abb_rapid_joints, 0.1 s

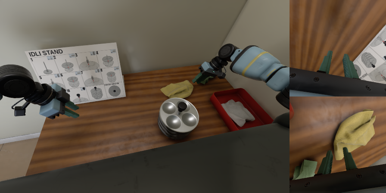R joints 87 53 -75 59 106 -74 -1, 573 -420 62, 8 42 -91, -1 91 42, 28. L joints 107 59 -94 117 91 -70 -24, 441 226 144, 5 -26 -97, 99 16 1, 29. Torso joints 455. Base. Camera 157 -14 561, 58 -12 -80, -20 -98 0
T_ROB_R: MoveAbsJ [87.5,53.2,-75.3,58.5,105.7,-74.2,-1.2], vmax, fine, tool0;
T_ROB_R: g_MoveTo 28.1;
T_ROB_L: MoveAbsJ [107.1,59.1,-94.4,116.7,90.8,-70.2,-24.2], vmax, fine, tool0;
T_ROB_L: g_MoveTo 28.8;
Set_torso [454.9];
Set_base [0.0,0.0,0.0];

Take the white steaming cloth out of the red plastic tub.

T_ROB_R: MoveAbsJ [90.3,56.5,-75.4,62.5,103.2,-77.4,1.6], vmax, fine, tool0;
Set_base [0.0,0.1,0.0];
